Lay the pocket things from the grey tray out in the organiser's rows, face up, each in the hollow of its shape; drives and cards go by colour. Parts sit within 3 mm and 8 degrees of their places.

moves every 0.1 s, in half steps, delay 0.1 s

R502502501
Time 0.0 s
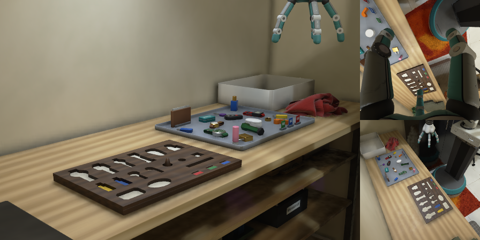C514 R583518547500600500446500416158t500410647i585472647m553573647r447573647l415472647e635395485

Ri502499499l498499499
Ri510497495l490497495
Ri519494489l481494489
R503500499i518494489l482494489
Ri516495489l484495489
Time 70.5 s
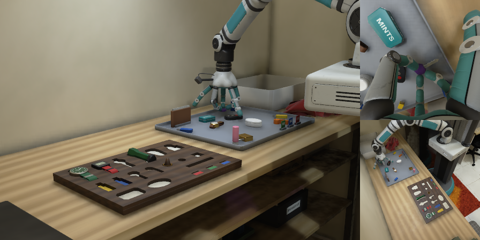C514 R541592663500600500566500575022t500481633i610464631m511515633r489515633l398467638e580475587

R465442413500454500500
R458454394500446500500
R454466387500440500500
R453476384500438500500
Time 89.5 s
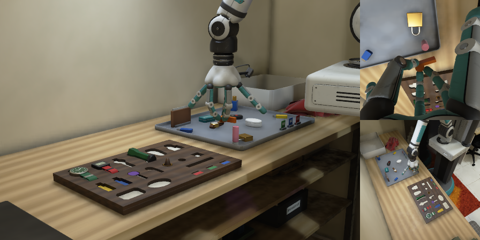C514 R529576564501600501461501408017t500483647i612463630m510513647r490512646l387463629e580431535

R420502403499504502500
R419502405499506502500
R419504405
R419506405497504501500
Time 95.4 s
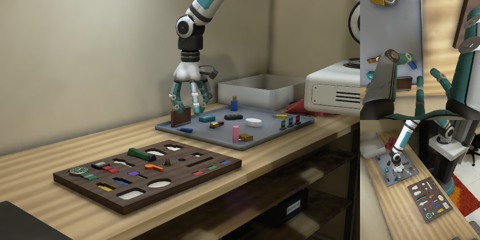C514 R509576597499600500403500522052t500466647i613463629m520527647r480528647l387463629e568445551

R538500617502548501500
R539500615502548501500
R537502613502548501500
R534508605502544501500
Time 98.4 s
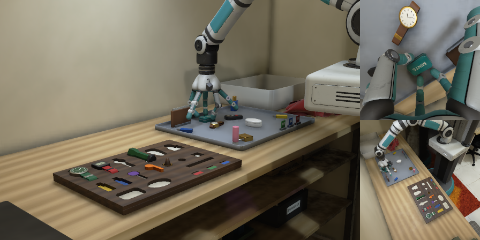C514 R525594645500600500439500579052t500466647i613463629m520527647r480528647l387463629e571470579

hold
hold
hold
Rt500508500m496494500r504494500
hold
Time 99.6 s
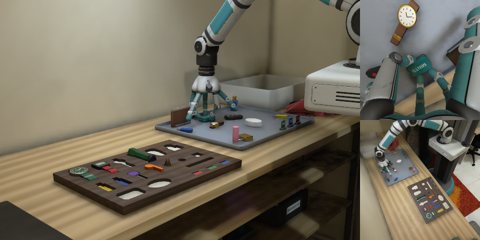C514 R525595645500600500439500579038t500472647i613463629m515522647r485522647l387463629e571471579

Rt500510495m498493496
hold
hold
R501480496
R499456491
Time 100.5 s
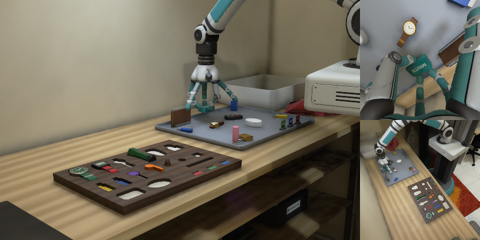C514 R523582639499600500439500579038t500472647i613463629m515521646r485521647l387463629e573461573

R466478378500498500500
R466494376500496500500
R466500376
R464500375498498499500
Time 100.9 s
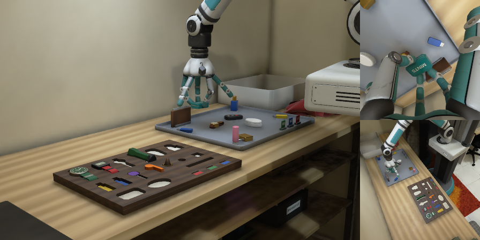C514 R516576614500600501437499578038t500472647i613463629m515521646r485521647l387463629e571449559

R465500373498498499500
R465502373498496499500
R466502376
R466500376499496502500
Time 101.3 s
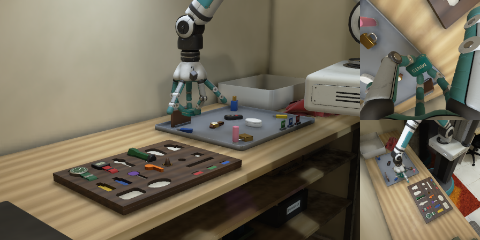C514 R508576587501600501436500577037t500472647i613463629m515521646r485521647l387463629e568443547

R466500376
R466500376497498501500
R466502376498498499500
R466504376498496499500
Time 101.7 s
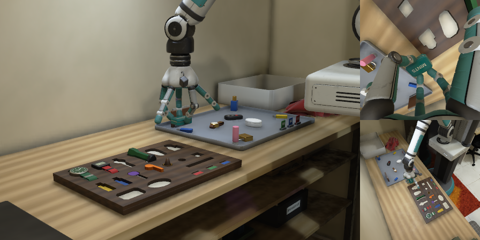C514 R500576560500600501434500575037t500472647i613463629m515521646r485521647l387463629e565440534

R466504376
R466504378497498501500
R466506378499498502500
R466508376499496502500
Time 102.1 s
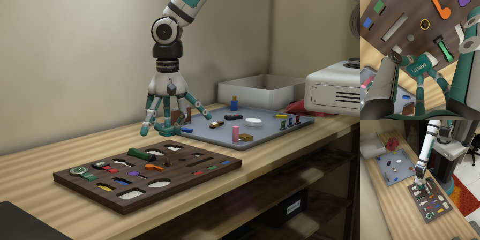C514 R492577533501600500433500574037t500472647i613463629m515521646r485521647l387463629e561441522

R466510376
R466512378497498501500
R466514378497498501500
R466516378498496499500
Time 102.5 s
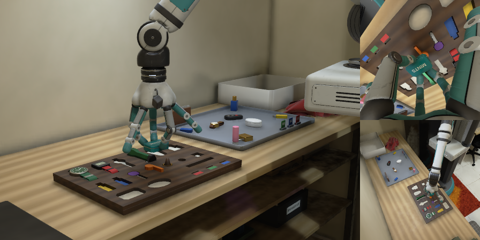C514 R484579506500600501431499573037t500472647i613463629m515521646r485521647l387463629e556445510

R468520383
R471524392
R476526410499498502500
R482528431
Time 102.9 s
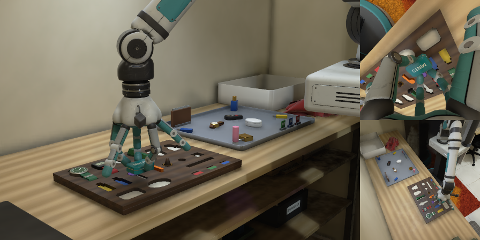C514 R476583481501600501430500571037t500472647i613463629m515521646r485521647l387463629e550453498

R489526456
R495524477
R500514494
hold
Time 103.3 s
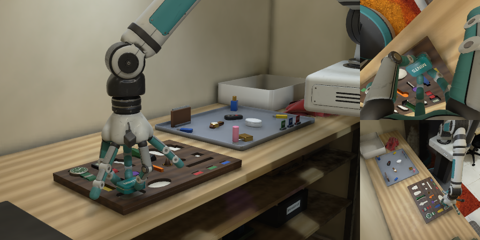C514 R473588470500600501429500571037t500472647i613463629m515521646r485521647l387463629e547460492

hold
R502500501
hold
R501500503
hold
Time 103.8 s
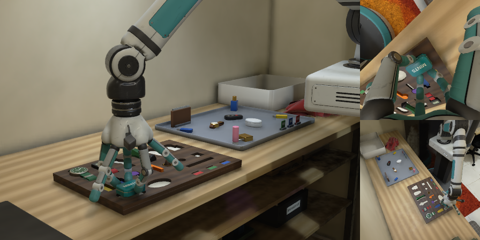C514 R473589470500600500429500571037t500472647i613463629m515521646r485521647l387463629e546460492

R503504503
R504508501
R502510501
R502510501
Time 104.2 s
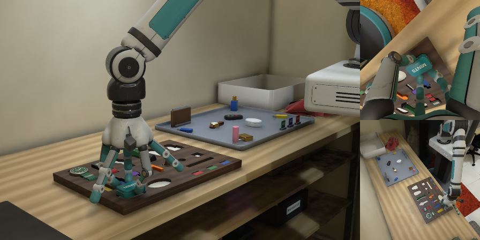C514 R473590470500600500429500571037t500472647i613463629m515521646r485521647l387463629e546461492

hold
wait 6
R504500501t500501500m501500500r499500500
Rt500501500m500499500r500499500
Rt500499500m500501500r499500500
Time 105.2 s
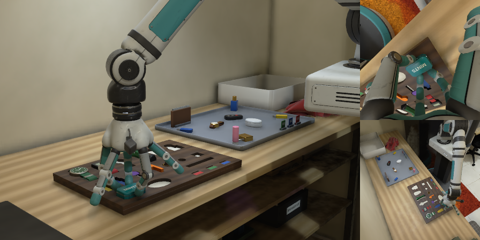C514 R473591470500600500429500571039t500471647i613463629m515522646r485522647l387463629e546461492

hold
Rt500499500m501501500r499501500
hold
Rt500495500m504504500r497505500
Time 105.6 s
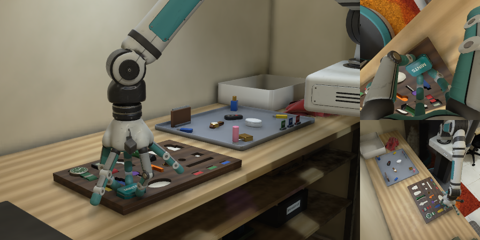C514 R473591470500600500429500571042t500470647i613463629m515523647r484523647l387463629e546461492

Rm504504500r496505500
Rt500497499m504504500
hold
R504494506t500506500m498496500r503495500
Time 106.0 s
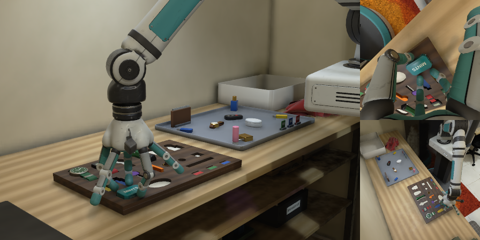C514 R473591470500600500429500571052t500465647i613463629m519527647r480527647l387463629e546461492

R506482514t500505500m497496500
R514472536500498500500t500505500m497496500
R526472563t500503499i499500501r502497499l501500501
R537476589500498500500t500507498i497501503m497496498r504495498l504501503
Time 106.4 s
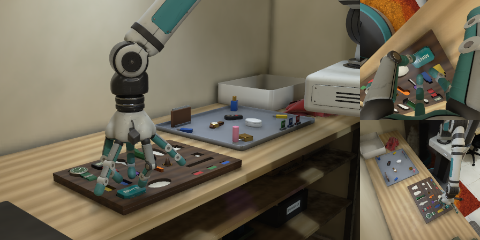C514 R475587476500600500429500570042t500471647i613463629m517523647r483523647l387463629e547458494

R543482608500496500500t500501500i500500501m499499500r501499500l500500501
R546488620500496500500r500501500
R547492622500496500500
R547496622500496500500
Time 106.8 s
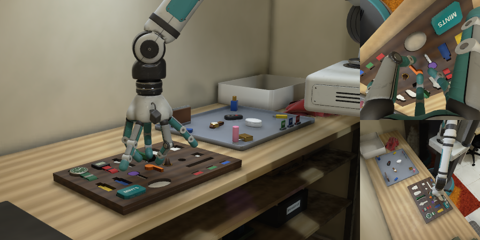C514 R484583499500600500427500568038t500473646i612463630m516522646r485521646l388464630e553448505

R549498623500496500500i501500499r499501500
R549500623503496499500
R547500622503496499500
R547502622502496501500i502499498
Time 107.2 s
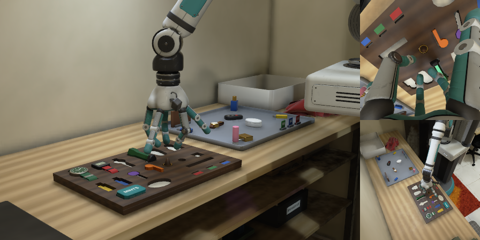C514 R494583526500600500425500566039t500473646i611464631m516522647r484522646l388463629e558443518

R547502622500496500500
R547500622
R547500622503496499500i501500499
R550502621
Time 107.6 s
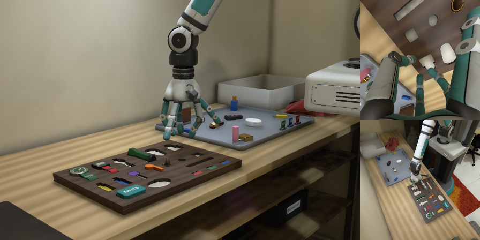C514 R504583552500600499423500564039t500473646i613463629m516522647r484522646l388463629e563441531

R548504620502496501500
R547506622500496500500
R547506622501496498500
R547506622503496499500
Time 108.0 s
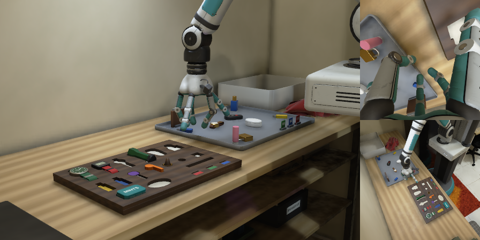C514 R514584578500600499421501562039t500473646i611464631m516522647r484522646l388463629e567442543

R547508622502496501500i502499498
R546510620502496501500
R543512615
R539514601502496501500
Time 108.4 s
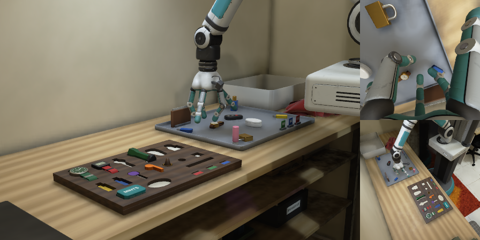C514 R524585604500600499419500559039t500473646i613463629m516522647r484522646l388463629e571446556

R533516582
R523518558
R514518534
R508514515
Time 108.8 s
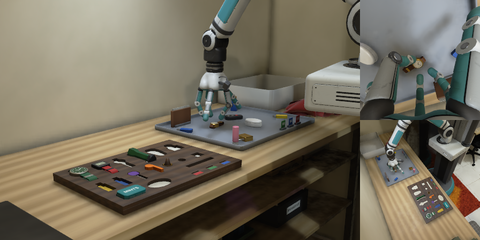C514 R530589620499600499418500558039t500473646i613463629m516522647r484523646l388463629e574452566

R503508505
hold
hold
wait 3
R501502498
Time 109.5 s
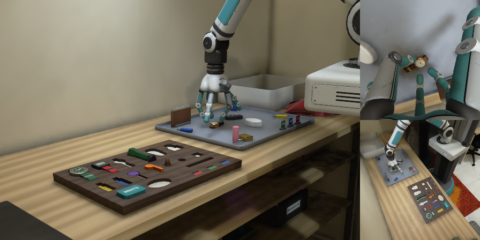C514 R530590622500600500419500558039t500473646i613463629m516522647r484523646l388463629e574454568

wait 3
R501502498500498500500
R501508498
R503512499
R503512499
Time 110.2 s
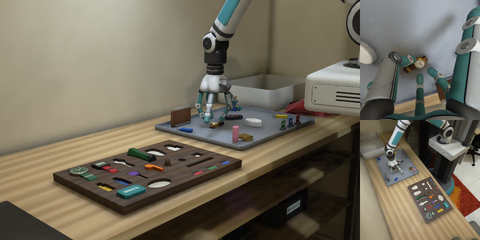C514 R530591621500600500418500557039t500473646i613463629m516522647r484522646l388463629e573454568

R502512501
R500512500
R503512499
R503512499
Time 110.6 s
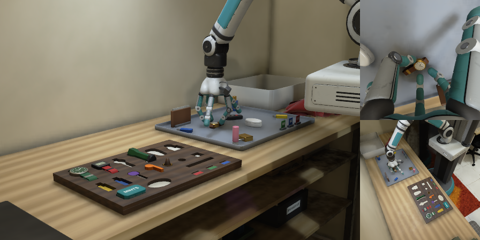C514 R530593621500600500418500557039t500473646i613463629m516522647r484522646l388463629e573455569

R503510499
hold
hold
hold
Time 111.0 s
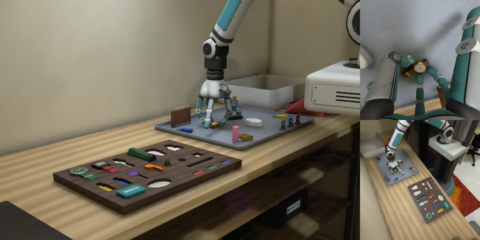C514 R530595621500600500418500557039t500473646i613463629m516522647r484522646l388463629e572456569

Rt500507500m496494500r504495500
hold
Rr504495500
Rr502497500
Rt500503500m498497499
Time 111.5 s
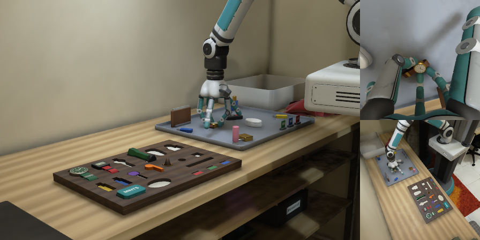C514 R530595621500600500418500557028t500478647i613463629m513518647r487518647l388463629e572456569

Rt500504500m497497499r502497500
Rt500505499m496496498r502496499
Rt500505498m496495498r503495498
Rt500506497m496494497r504494497
Rt500506496m496493497r504493497
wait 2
R498486493500502500500
R492468485500508500500
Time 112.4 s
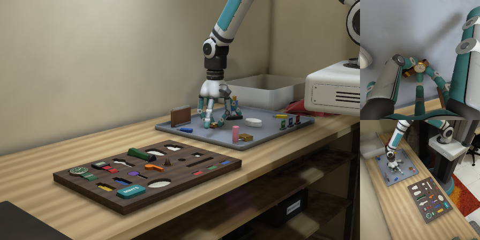C514 R530595621500600500418500557025t500479647i613463629m512516647r488516647l388463629e572456569

R476456463500518500500
R459456439500530500500
R444462419500540500500
R436470406500546500500
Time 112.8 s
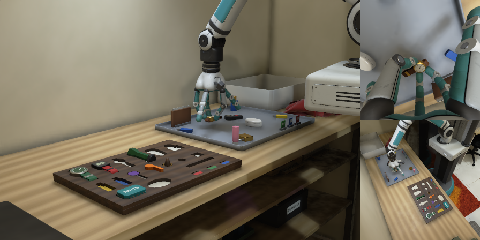C514 R525587614500600500426500568025t500478647i613463629m512516647r488516647l388463629e572450563

R433478401500548500500
R433484401498550499500
R434488399497550501500
R433492401499550502500
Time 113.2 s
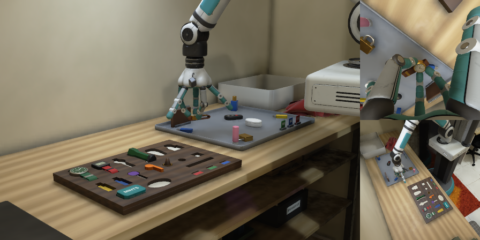C514 R510581593501600500454500589025t500478647i613463629m512516647r488516647l388463629e567446551

R433494401499550502500
R433498401499550502500
R434500399498550499500
R434500399498550499500
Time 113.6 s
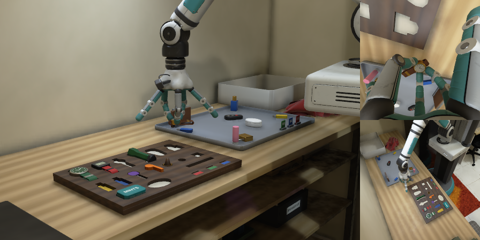C514 R495580571500600501490499599025t500478647i613463629m512516647r488516647l388463629e561446540

R433500401499550502500
R433502401499550502500
R433506401499550502500
R432508403499550502500
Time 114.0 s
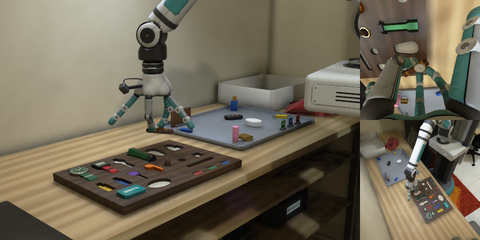C514 R480580550501600500527499596025t500478647i613463629m512516647r488516647l388463629e553450530

R438514407499548502500
R445520417499542502500
R456528433497534501500
R468530450497526501500
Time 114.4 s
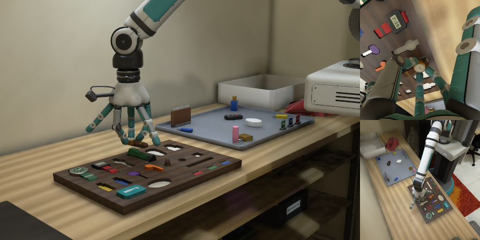C514 R466583529500600501558499581025t500478647i613463629m512516647r488516647l388463629e545457521

R483528469499516502500
R492524485499508502500
R499514497
hold
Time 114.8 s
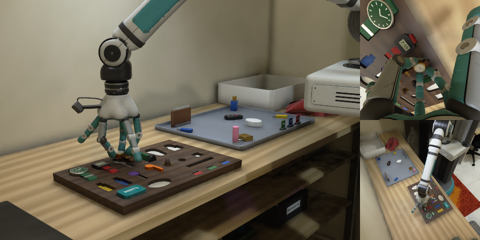C514 R461589522500600500569500573025t500478647i613463629m512516647r488516647l388463629e541464518

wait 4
R504500501
hold
hold
hold
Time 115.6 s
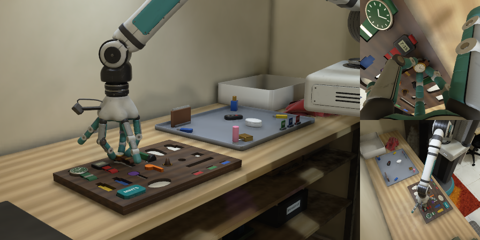C514 R461589522500600500569500573025t500478647i613463629m512516647r488516647l388463629e541464518

hold
R504500501500498500500
R503502503
R503506503
R502510501
R503510499
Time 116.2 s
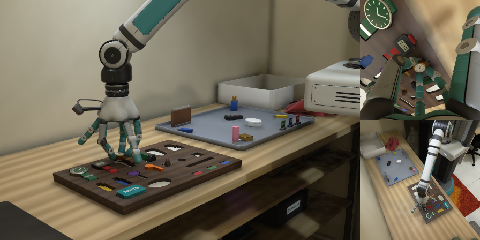C514 R461590522500600500568500573025t500478647i613463629m512516647r488516647l388463629e541464518

R503508499
hold
hold
hold
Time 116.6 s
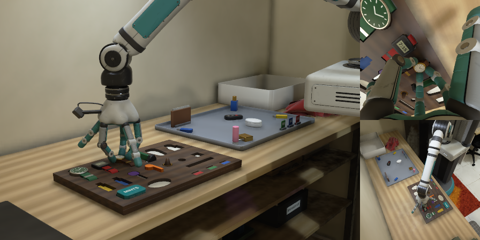C514 R461591522500600500568500573025t500478647i613463629m512516647r488516647l388463629e540465518

Rt500501500m500501500r500500499
Rt500499500m500499500r500499500
Rm500501500r500501500
hold
Rt500500499m501501500r499501500
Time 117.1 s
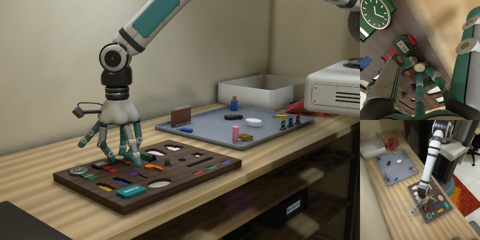C514 R461591522500600500568500573028t500477647i613463629m513517647r487517648l388463629e540465518

Rt500499500r499501500
Rt500495500m504504500r497505500
Rm503505499r497505499
hold
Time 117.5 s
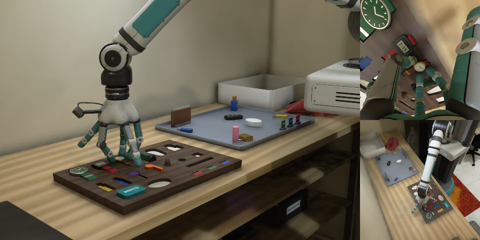C514 R461591522500600500568500573033t500474647i613463629m515519647r485519647l388463629e540465518

Rt500499500
R504492506t500503499m499499499r501499499
R507478511500498500500t500507497i498501501m496495498r504495498l502501502
R516468528500494500500t500503500i499500500m498498500r502498500l499500500
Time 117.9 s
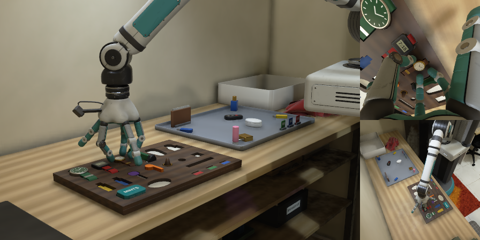C514 R461590523500600500568500573037t500474647i613463629m516521646r484521646l388463629e540465518

R529466553500492500500t500503499m499498499r502498499l500500501
R542470579500488500500t500507497i499500501m497495498r504495498l505501504
R553480597500484500500t500500501i504499496m501500500r500501500l500500499
R558488607500484500500t500503499i503499497m499498499r501498499l501500500
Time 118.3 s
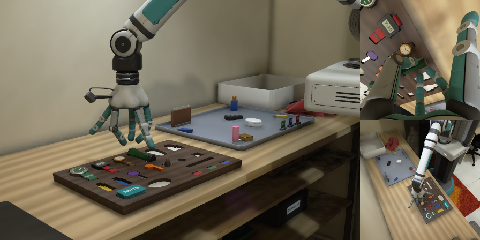C514 R468583536500600500562500578025t500480644i608465633m513517645r488517645l391464633e545458523

R560496609500484500500t500495502i504499496m502503502r498503502l498499498
R558500609500482500500t500497501i503499498
R558500609503482499500
R559502611503482499500i504499496
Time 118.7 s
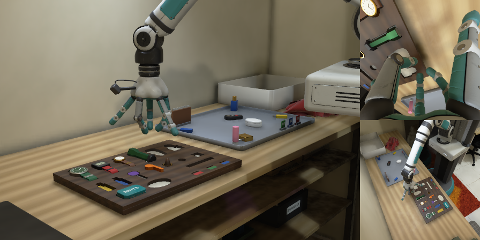C514 R480582559500600499552501586031t500477646i610464632m514519646r486519646l393465635e552453534

R560504609500482500500
R558506609500484500500
R558508609502484501500
R556514606502484501500
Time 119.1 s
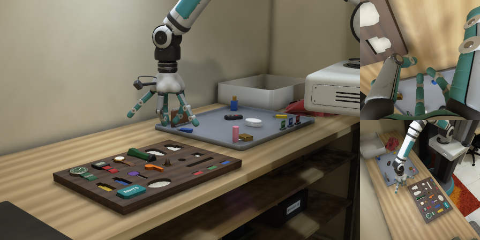C514 R493583583500600499540501592032t500476646i613463629m514519646r486519646l393465635e557452545

R554516599501484498500
R547520584501486498500
R537524568502490501500
R527526546502492501500
